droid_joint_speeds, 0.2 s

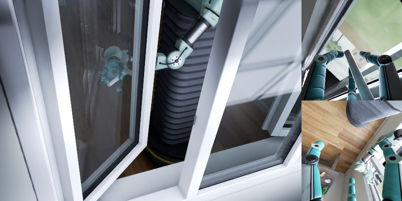R joints 116 10 -82 99 -103 120 142, 383 28 1290, 0 0 -100, 0 100 0, 142, tips 0 -82 147, 71 41 147, -71 41 147. L joints 36 7 -16 66 -49 -105 96, 614 425 1077, 25 96 12, -27 19 -94, 44, tips 0 30 147, 26 -15 146, -26 -15 146. Torso joints 488. Camera 858 1280 1722, -33 -70 -63, -93 36 8

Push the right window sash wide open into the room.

[0.00, 0.00, 0.00, 0.00, 0.00, 0.00, 0.00, 0.00, 0.000, 0.000, 0.000, 0.000, 0.000, 0.000, 0.000, 0.000, 0.000, 0.03, -0.15, -0.02, -0.05, -0.07, -0.09, 0.03, 0.69, 0.000, 0.000, 0.000, 0.000, 0.000, 0.000, 0.000, 0.000, 0.000, 0.000]
